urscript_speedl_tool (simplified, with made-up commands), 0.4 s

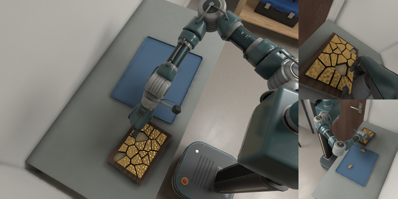R -24 850 267, 0 100 0, -65 0 -76, 27, tips 17 18 107, 16 76 108, 6 44 74, -10 40 64, -22 40 57. Base. Camera 1759, 0 91 42, 100 0 0

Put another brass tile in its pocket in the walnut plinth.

speedl(in_tool([-0.095, -0.189, 0.026, -0.01, 0.01, -0.62]), a=5)
rq_move(183)
set_thumb([0.000, 0.000, 0.000])
set_index([0.000, 0.000, 0.000])
set_middle([0.000, 0.000, 0.000])
set_ring([0.000, 0.000, 0.003])
set_little([0.001, -0.001, 0.003])
set_base([0.000, 0.000, 0.000])
